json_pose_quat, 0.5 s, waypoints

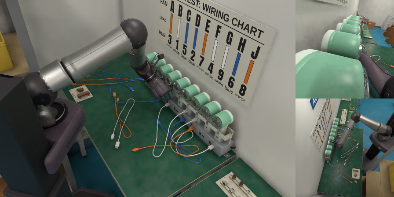R 502 -360 77, 31 -39 -87, -75 -66 3, 2, tips 16 34 106, 19 57 109, 6 45 63, -10 44 56, -22 41 51. Base. Camera -459 -472 901, 73 17 -66, 24 -97 1
{"arm": {"position": [0.502, -0.360, 0.077], "rotation": [0.117, 0.882, -0.395, 0.228], "gripper": 0.002, "thumb": [0.016, 0.034, 0.106], "index": [0.019, 0.057, 0.109], "middle": [0.006, 0.045, 0.063], "ring": [-0.010, 0.044, 0.056], "little": [-0.022, 0.041, 0.051]}, "base": [0.000, 0.000, 0.000]}

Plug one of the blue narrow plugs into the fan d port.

{"arm": {"position": [0.506, -0.362, 0.077], "rotation": [0.116, 0.882, -0.394, 0.230], "gripper": 0.000, "thumb": [0.022, 0.052, 0.096], "index": [0.022, 0.038, 0.096], "middle": [0.006, 0.045, 0.062], "ring": [-0.011, 0.043, 0.056], "little": [-0.021, 0.041, 0.051]}}
